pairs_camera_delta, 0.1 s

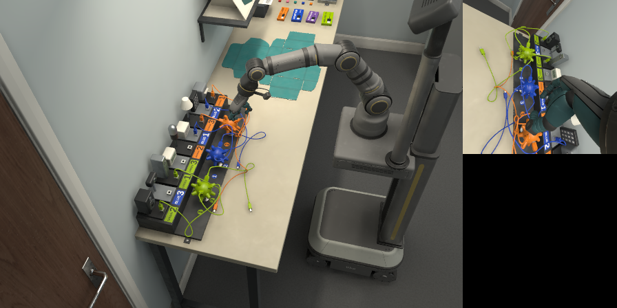R 38 -141 1731, 21 46 86, -86 51 -6, 19, tips 14 17 91, 14 60 91, 5 37 63. Base. Camera 1491, -7 -64 -77

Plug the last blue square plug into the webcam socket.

position x=+25 y=-45 z=+43 rotation rx=+9.4 ry=+14.4 rz=+18.5 grip=-2 thumb thumb_x=+0 thumb_y=+0 thumb_z=+0 index index_x=+0 index_y=-3 index_z=+1 middle middle_x=+0 middle_y=+0 middle_z=+0
